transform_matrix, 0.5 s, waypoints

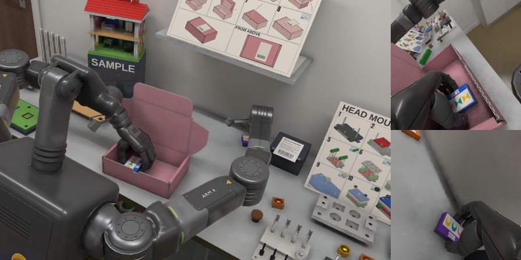R 818 -240 19, 21 -16 -97, 86 50 10, 48, tips 15 14 125, 21 77 125, 4 77 126, -12 73 122, -27 72 109. L 439 20 20, 0 0 -100, -12 99 0, 58, tips 15 -9 125, 21 -81 125, 4 -82 126, -13 -81 122, -27 -79 109. Base. Camera -273 -490 793, 75 33 -58, 49 -86 13
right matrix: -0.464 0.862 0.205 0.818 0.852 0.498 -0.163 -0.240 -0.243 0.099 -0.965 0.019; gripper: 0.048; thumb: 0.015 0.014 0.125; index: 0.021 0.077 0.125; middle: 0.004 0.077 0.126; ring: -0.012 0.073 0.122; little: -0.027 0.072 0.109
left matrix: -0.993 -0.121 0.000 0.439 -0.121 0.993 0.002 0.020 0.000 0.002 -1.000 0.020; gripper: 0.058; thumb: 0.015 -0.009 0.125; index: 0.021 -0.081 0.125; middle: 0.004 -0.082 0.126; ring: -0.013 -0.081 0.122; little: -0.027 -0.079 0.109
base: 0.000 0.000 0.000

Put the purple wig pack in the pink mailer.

right matrix: -0.450 0.870 0.200 0.806 0.860 0.483 -0.167 -0.240 -0.242 0.097 -0.965 0.050; gripper: 0.031; thumb: 0.016 0.028 0.123; index: 0.021 0.069 0.125; middle: 0.004 0.074 0.125; ring: -0.012 0.071 0.122; little: -0.027 0.073 0.109
left matrix: -0.993 -0.121 0.000 0.440 -0.121 0.993 0.002 0.020 0.000 0.002 -1.000 0.035; index: 0.021 -0.082 0.125; middle: 0.004 -0.083 0.126; ring: -0.013 -0.084 0.122; little: -0.028 -0.086 0.109
